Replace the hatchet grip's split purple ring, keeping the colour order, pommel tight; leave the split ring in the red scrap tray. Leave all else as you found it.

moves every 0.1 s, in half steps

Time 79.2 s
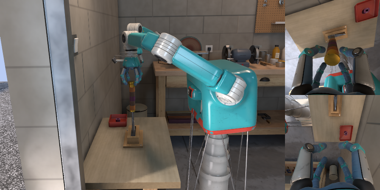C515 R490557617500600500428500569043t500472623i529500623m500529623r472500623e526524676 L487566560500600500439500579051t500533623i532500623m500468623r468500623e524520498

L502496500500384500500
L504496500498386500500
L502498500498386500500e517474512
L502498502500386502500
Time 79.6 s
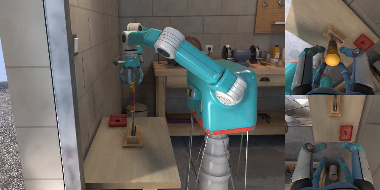C515 R490557617500600500428500569043t500472623i529500623m500529623r472500623e526524676 L487566560500600500400500505051t500533623i532500623m500468623r468500623e527515500

L502496502500386502500
L502496500500384500500
L502496500500386500500
L502496500500384500500t500496500i496500500m500504500r505500500
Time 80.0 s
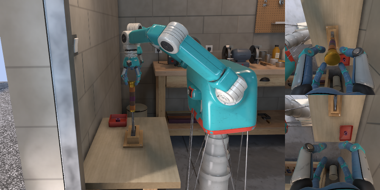C515 R490557617500600500428500569043t500472623i529500623m500529623r472500623e526524676 L487566560500600500432500427051t500533623i532500623m500468623r468500623e531510502

L504496500500386500500t500490500i490500500m500505500r506500500e522476520
L502498500500386500500t500490500m500505500
L502498500498386500500t500495500i495500500m500505500r506500500
L502496500498392500500t500501500i496500500m500505500r505500500
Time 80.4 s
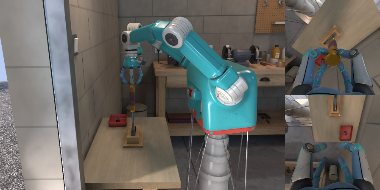C515 R490557617500600500428500569043t500472623i529500623m500529623r472500623e526524676 L487566560501600500511500401038t500525623i525500623m500473623r474500624e536506506

L502496502500432502500i501500500m500505500
L502496502500476502500t500492497i490500496m500508497r509500496
L502496500500496500500t500485494i482500492m500515493r517500492
Lt500485494i481500492m500515493r518500492
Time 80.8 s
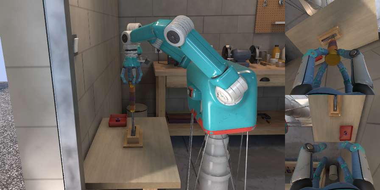C515 R490557617500600500428500569043t500472623i529500623m500529623r472500623e526524676 L487566560500600500531500405035t500524623i524500623m500476623r476500623e537504508

L502496500500508500500
L502496500500546500500t500485494i480501491m500516493r519501491
L502496500500588500500t500486494i482501492m500515493r518501492
L502496500500606500500i482501492r518501492
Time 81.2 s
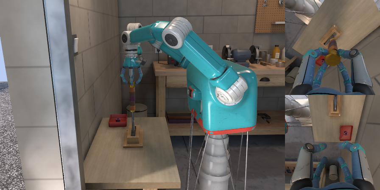C515 R490557617500600500428500569043t500472623i529500623m500529623r472500623e526524676 L487566560500600500487500401034t500524623i524500623m500476622r476500623e535506506

L502496502500610500500i482501492r517501492
L502496502500610500500i482501493m500515494r517501493
L502496502502610500500i481501491m500516493r519501491e485518485
L502496502502608498500t500484493i478501490m500518492r521501490
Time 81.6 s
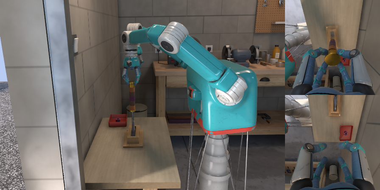C515 R490557617500600500428500569043t500472623i529500623m500529623r472500623e526524676 L487566560500600500418500442034t500524623i524500623m500476622r476500623e531510502

L502496502500608500500t500485494i481501491m501516493r518501492
L502496502500610500500t500484493i478502490m501518492r521502490
L504496502500608500500t500482492i476502488m501520490r523502489
L502496502500608500500i475502487m501521489r524502488
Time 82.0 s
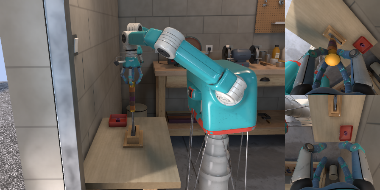C515 R490557617500600500428500569043t500472623i529500623m500529623r472500623e526524676 L487566560500600500402500520034t500524623i524500623m500476622r476500623e527515500

L502496502500610500500i475502488m501521490r523502489
L502496502500610498500i476502488m501521490r523502489e489516495
L504496502500610498500t500485493i478502489m501518491r520502490
L504496502500610500500t500486494i481502491m501516493r518502492
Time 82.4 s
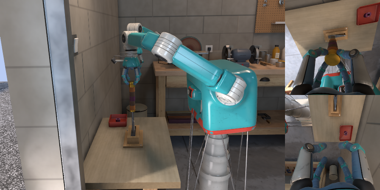C515 R490557617500600500428500569043t500472623i529500623m500529623r472500623e526524676 L487566560500600500449500586034t500524623i524500623m500476622r476500623e525519498

L502496502500608500500t500487495i482502492m501515494r517502493
L502496502500610498500t500485494i480502491m501517493r519502491
L502496502500610498500t500488495i483503492m501514494r516503493
L502496500500610500500t500487494i482503492m501515493r517503492
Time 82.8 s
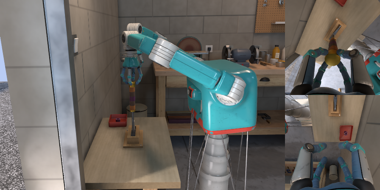C515 R490557617500600500428500569043t500472623i529500623m500529623r472500623e526524676 L487566560500600500529500596034t500524623i523500623m500476623r476500623e522524497

L502496500500610500500t500488495i484503493m501513494r516503493e494514497
L504496500500610500500t500487495i483503493m501514494r517503493
L502496500500608500500t500485494i480503491m501517493r520503491
L502496500500610500500t500484492i478503489m501520491r522503489
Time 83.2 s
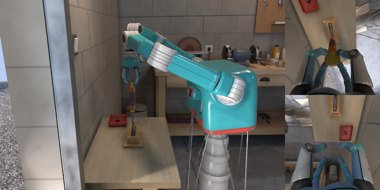C515 R490557617500600500428500569043t500472623i529500623m500529623r472500623e526524676 L487566560500600500590500544034t500523623i523500623m500476622r475500623e520528497

L502496500500604500500t500483493i478503489m501520491r523503489
L502496500500564500500t500484493i479503490m501520491r523503489
Li479503490m501519491r522503489
Lt500485493i480503490m501519491r522503489
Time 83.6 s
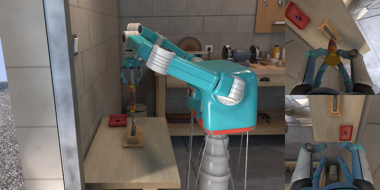C515 R491557617500600500428500569043t500472623i529500623m500529623r472500623e526524676 L487566560500600501600500508033t500523623i522500622m500476622r475500623e519530497

Lt500486494i481503491m501518492r521503490
Lt500489495i485502493m501514494r516502493
L500494500500500500500t500496498i495501498m500505498r506501498
L500494500500498500500t500501500i501500500m500499500r499500500
L502492500500496500500t500502500i502500500m500498500r498500500
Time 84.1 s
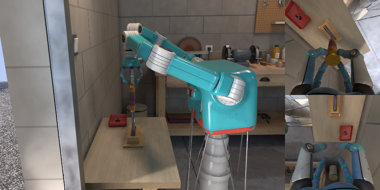C515 R490557617500600500428500569043t500472623i529500623m500529623r472500623e526524676 L487566560500600501600500510036t500525623i524500623m500475623r474500623e519530497

L502488500500494500500t500503500i503500500m500497500r497500500
L502476500t500504500i504500500m500496500r496500500
L504458500498498500500t500509500i510500500m500492500r492500500e513474509
L513436489498492500500t500509500e526450501
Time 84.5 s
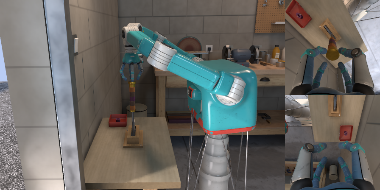C515 R490557617500600500428500569043t500472623i529500623m500529623r472500623e526524676 L487560559500600500599500513048t500531623i530500623m500469623r469500623e520527498

L528424473500484500500t500506500r495500500e534442481
L547440445500468500500t500502500e543444444
L563464425500454500500e546454413
L563482427500454500500
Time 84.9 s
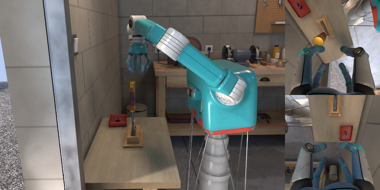C515 R490557617500600500428500569043t500472623i529500623m500529623r472500623e526524676 L498549547500600500592500539056t500535623i535500623m500466623r465500623e529515487

L554488438500462500500
L540494458500472500500
L527494471500482500500
L513496485500492498500
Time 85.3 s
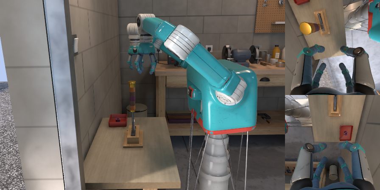C515 R490557617500600500428500569043t500472623i529500623m500529623r472500623e526524676 L506548538499600500583500555056t500535623i535500623m500466623r465500623e535513475

L506496495
hold
hold
L495498509500482502500r501500500
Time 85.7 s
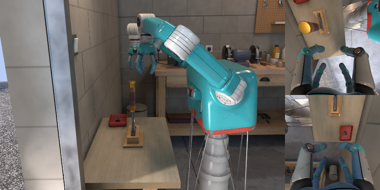C515 R490557617500600500428500569043t500472623i529500623m500529623r472500623e526524676 L506548538500600500582500557056t500535623i535500623m500466623r465500623e535513474

L489500515500462502500t500495499i494500499m500506499r507500498
L482500524498438500500t500498500i498500501m500501501r502500500e501484530
L475502531500418500500t500494499i492500499m500508499r508500498e502480540
L471502537500406500500t500500501i501500501m500499501r498500501
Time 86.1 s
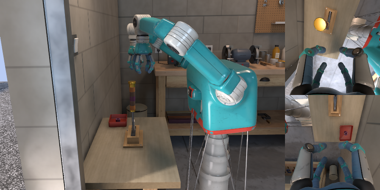C515 R491557617500600500428500569043t500472623i529500623m500529623r472500623e526524676 L501549544500600500543500590047t500531623i530500623m500470623r470500622e535510481

L471502537500400500500t500501500i501500500
L470502539500396502500
L469504537500398502500e501486554
L469506537500398502500
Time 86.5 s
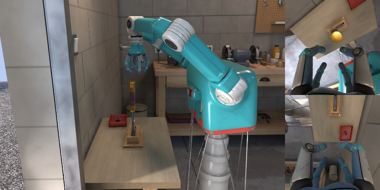C515 R490557617500600500428500569043t500472623i529500623m500529623r472500623e526524676 L493550552500600500467500595051t500533623i532500623m500468623r467500623e535507492

L473510537500400500500m500499500
L475520535500402500500
L477530528498408500500
L486544517500424502500
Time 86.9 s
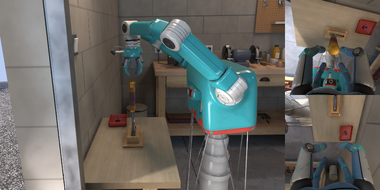C515 R490557617500600500428500569043t500472623i529500623m500529623r472500623e526524676 L487556559500600500413501550052t500533623i532500623m500467623r467500623e533508503

L495554509500444502500t500496500i496500500m500505500r505500500e499502508
L500546502500466500500t500489500i490500500m500510500r511500500
L502530500500480500500t500495499i492500498m500508498r508500498
L502516500500490500500t500498500i498500500m500503500r503500500
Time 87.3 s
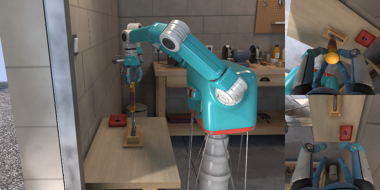C515 R490557617500600500428500569043t500472623i529500623m500529623r472500623e526524676 L487566560500600500404500528038t500526623i526500623m500474623r475500623e533509504

Lt500499500i498500499m500503499r503500499
L502502500t500491498i487500496m500513496r513500496
L502500500500508500500t500484494i477500490m500523490r523500490
L502500500500540500500t500484493i476500489m500524489r523500489
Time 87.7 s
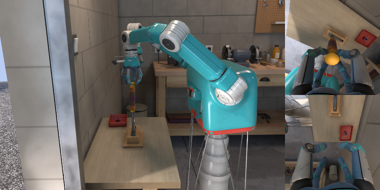C515 R491557617500600500428500569043t500472623i529500623m500529623r472500623e526524676 L487566560500600500406500533034t500523622i525500622m500476623r477500622e532509504

L502500500500574500500t500487495i479500491m500521491r520500491
L500498500500588500500t500486493i477500489m500523489r521500489
L500498500500594500500t500485493i475500488m500525488r524500488
L500498502500594500500t500484492i474500487m500526486r525500486e487516491
